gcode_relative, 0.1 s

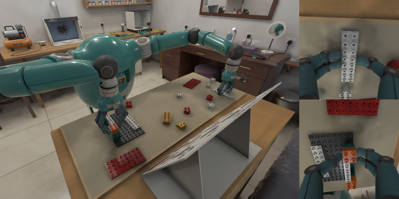R 460 -183 927, -2 -6 -100, -4 -100 6, 31, tips 0 -23 145, 12 25 147, -12 25 146. L 554 454 865, 0 0 -100, -2 -100 0, 28, tips 0 23 130, 12 -22 131, -12 -22 131. Base. Camera 886 -332 1334, -66 50 -56, 62 79 -2

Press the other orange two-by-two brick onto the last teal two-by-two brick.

T1 G91 G1 X-1.0 Y-2.5 Z10.1 A0.0 B0.0 C-0.2 S45.9
T1 M100 (thumb) 0.0 -3.8 0.0
T1 M100 (index) 0.0 2.9 0.0
T1 M100 (middle) 0.0 2.3 0.0
T2 G91 G1 X0.2 Y-0.1 Z-1.4 A0.0 B0.0 C0.0 S22.0
T2 M100 (thumb) 0.0 -1.5 0.0
T2 M100 (index) 0.0 1.4 0.0
T2 M100 (middle) 0.0 1.4 0.0
